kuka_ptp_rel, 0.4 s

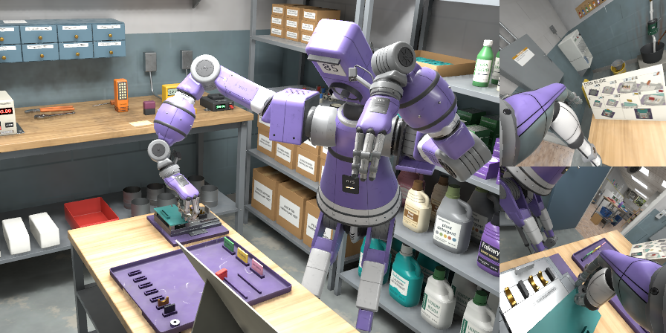R joints 31 117 -59 102 -12 52 47, 244 -460 70, 0 0 -100, 22 98 0, 13, tips 15 31 124, 24 56 126, 6 61 125, -10 40 62. L joints 126 25 -47 84 59 -114 43, 568 123 455, 0 -1 -100, -100 0 0, 96, tips 15 12 123, 21 -106 124, 4 -106 125, -13 -107 122. Torso joints 412. Base. Camera 1639 303 834, -87 -35 -35, -39 92 4

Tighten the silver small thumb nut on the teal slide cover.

R: PTP_REL {A1 14.63, A2 5.68, A3 -18.27, A4 13.76, A5 26.04, A6 -25.84, A7 5.08}
R: GRIP(0.0)
R: SET_thumb({thumb_x 1.0, thumb_y 0.5, thumb_z -0.4})
R: SET_middle({middle_x 0.4, middle_y -0.9, middle_z -0.3})
R: SET_ring({ring_x 0.0, ring_y 1.0, ring_z -3.4})
L: PTP_REL {A1 0.03, A2 -0.06, A3 -0.02, A4 0.03, A5 -0.01, A6 -0.04, A7 0.06}
